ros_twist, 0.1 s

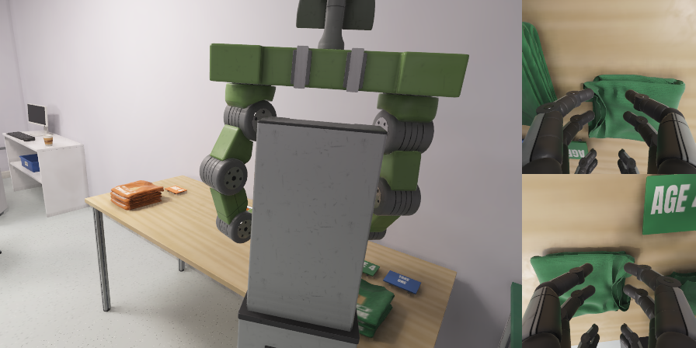R 428 -65 88, -10 -2 -99, -48 -88 7, 44, tips 19 -30 147, 18 30 147, -18 30 147, -18 -30 146. L 308 2 89, 4 -10 -99, 49 87 -7, 44, tips 18 30 146, 18 -30 146, -18 -29 146, -18 30 146. Base. Camera -764 -13 733, 94 19 -29, 21 -97 6

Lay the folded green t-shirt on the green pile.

right_twist: {linear: {x: 0.056, y: 0.103, z: 0.007}, angular: {x: 0.00, y: 0.00, z: 0.00}}
right_gripper: {position: 0.043}
right_thumb: {thumb_x: 0.000, thumb_y: 0.000, thumb_z: 0.000}
right_index: {index_x: 0.000, index_y: 0.000, index_z: 0.000}
right_middle: {middle_x: 0.000, middle_y: 0.000, middle_z: 0.000}
right_ring: {ring_x: 0.000, ring_y: 0.000, ring_z: 0.000}
left_twist: {linear: {x: 0.064, y: 0.102, z: -0.005}, angular: {x: 0.00, y: 0.00, z: 0.00}}
left_gripper: {position: 0.044}
left_thumb: {thumb_x: 0.000, thumb_y: 0.000, thumb_z: 0.000}
left_index: {index_x: 0.000, index_y: 0.000, index_z: 0.000}
left_middle: {middle_x: 0.000, middle_y: 0.000, middle_z: 0.000}
left_ring: {ring_x: 0.000, ring_y: 0.000, ring_z: 0.000}
cmd_vel: {linear: {x: 0.000, y: 0.000}, angular: {z: 0.00}}
